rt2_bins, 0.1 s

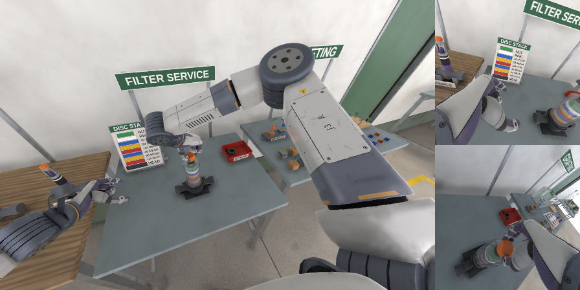R 560 -65 232, 0 1 -100, 59 -81 -1, 27, tips 7 26 123, 24 67 125, 7 68 125, -11 43 56, -22 42 51. L 515 192 192, 26 -72 -64, -94 -33 -1, 49, tips 15 -3 124, 15 -90 126, 6 -43 74, -10 -40 66, -21 -39 60. Base. Camera 130 -29 649, 71 -26 -65, -34 -94 0

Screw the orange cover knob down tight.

0 128 128 128 128 128 103 226 129 128 128 128 128 128 128 128 128 128 128 128 128 128 128 128 128 128 128 128 128 126 128 128 128 128 128 128 128 128 128 128 128 128 128 128 128 128 128 128
